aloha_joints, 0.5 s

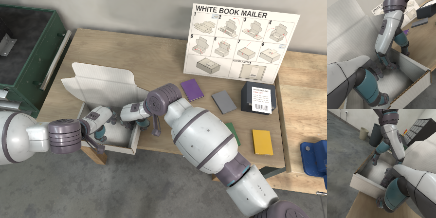R joints 60 41 -64 98 81 -64 -39, 622 -84 902, 0 -6 -100, 11 99 -6, 25, tips 22 37 152, 30 81 153, 6 83 153. L joints 69 40 -86 118 24 -74 75, 591 27 910, 3 0 -100, -99 17 -3, 52, tips 21 -21 154, 30 -94 154, 6 -94 154. Torso joints 555. Base. Camera 302 -221 1698, 46 5 -89, 15 -99 2
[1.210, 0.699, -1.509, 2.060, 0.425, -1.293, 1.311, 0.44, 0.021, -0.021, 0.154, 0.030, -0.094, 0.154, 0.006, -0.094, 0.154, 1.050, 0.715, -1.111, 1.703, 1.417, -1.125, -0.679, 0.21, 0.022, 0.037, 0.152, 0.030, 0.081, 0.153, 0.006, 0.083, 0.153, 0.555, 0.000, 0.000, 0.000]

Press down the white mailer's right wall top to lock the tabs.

[1.288, 0.729, -1.458, 2.137, 0.535, -1.354, 1.284, 0.49, 0.021, -0.019, 0.154, 0.030, -0.097, 0.154, 0.006, -0.097, 0.154, 1.068, 0.685, -1.107, 1.637, 1.433, -1.136, -0.716, 0.07, 0.023, 0.055, 0.148, 0.029, 0.068, 0.151, 0.007, 0.073, 0.152, 0.555, 0.000, 0.000, 0.000]
